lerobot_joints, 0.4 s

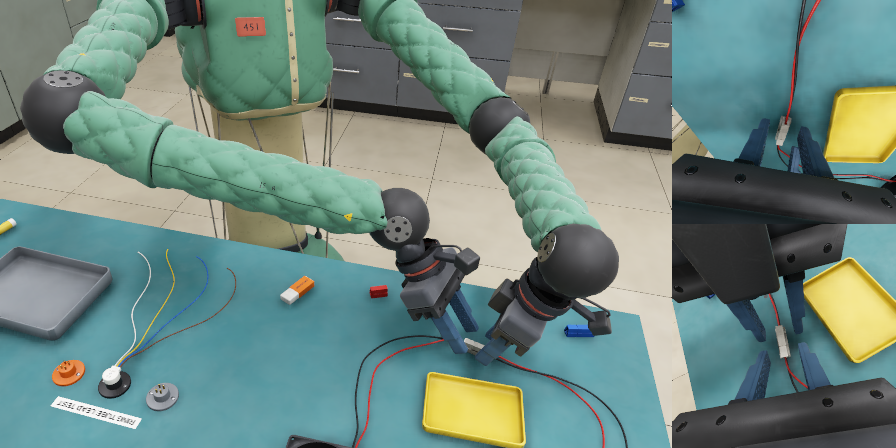R joints 89 20 -101 82 73 -45 -150, 956 103 876, 44 39 -81, 66 -75 0, 38. L joints 69 16 -51 54 73 -108 -107, 986 130 876, -26 -22 -94, 66 -75 0, 38. Torso joints 621. Camera 1411 -250 1495, -76 25 -61, 31 95 1
{"right_j1.pos": 89.0, "right_j2.pos": 20.2, "right_j3.pos": -101.1, "right_j4.pos": 82.5, "right_j5.pos": 72.7, "right_j6.pos": -45.3, "right_j7.pos": -150.1, "right_grip.pos": 34, "left_j1.pos": 68.9, "left_j2.pos": 16.4, "left_j3.pos": -50.8, "left_j4.pos": 53.9, "left_j5.pos": 72.6, "left_j6.pos": -108.2, "left_j7.pos": -107.2, "left_grip.pos": 34, "t1.pos": 620.7}

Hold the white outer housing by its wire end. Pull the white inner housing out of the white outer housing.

{"right_j1.pos": 88.4, "right_j2.pos": 19.5, "right_j3.pos": -101.2, "right_j4.pos": 81.3, "right_j5.pos": 72.3, "right_j6.pos": -44.7, "right_j7.pos": -150.4, "right_grip.pos": 34, "left_j1.pos": 68.1, "left_j2.pos": 16.5, "left_j3.pos": -50.8, "left_j4.pos": 54.5, "left_j5.pos": 72.4, "left_j6.pos": -107.7, "left_j7.pos": -107.0, "left_grip.pos": 34, "t1.pos": 620.8}
